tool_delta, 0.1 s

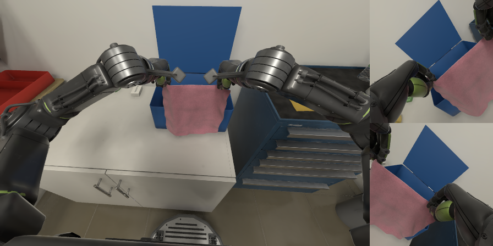R 125 281 408, -3 94 34, -11 -34 93, 0, tips 13 51 120, 19 54 125, 3 56 125, -12 50 122, -27 53 109. L -70 282 419, 6 94 33, -20 34 -92, 0, tips 14 -55 118, 24 -57 126, 4 -50 123, -13 -49 122, -28 -51 110. Base. Head 3 49. Camera 582, 0 75 66, 100 0 0

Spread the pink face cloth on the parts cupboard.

R499500501502500501500t507520488i500484493m502491496r500500500l500500500 L500500501498500500500t505484490i495520491m501504498r500500500l500500500 B500500500 E500500
